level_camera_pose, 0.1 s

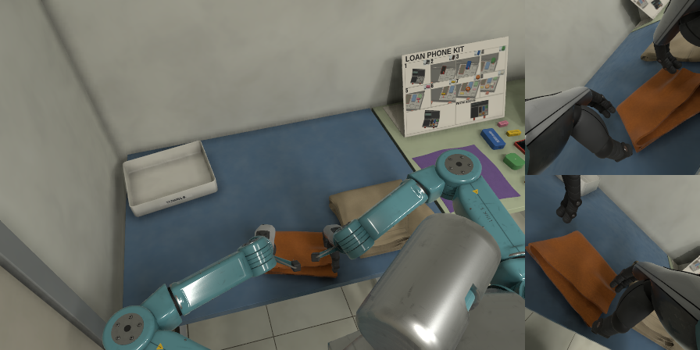R 141 916 508, 1 99 -13, -8 13 99, 69, tips 15 5 124, 21 89 125, 4 89 126. L -32 890 509, 1 100 7, -2 7 -100, 65, tips 15 -7 124, 21 -87 125, 4 -87 126. Base. Camera 1781, -4 75 66, 100 6 0
R535729377501599487492513599069t500500500i500500500m500500500 L492723377501600507498507400065t500500500i500500500m500500500 B500500500

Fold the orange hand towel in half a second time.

R535731376501599486492514599069
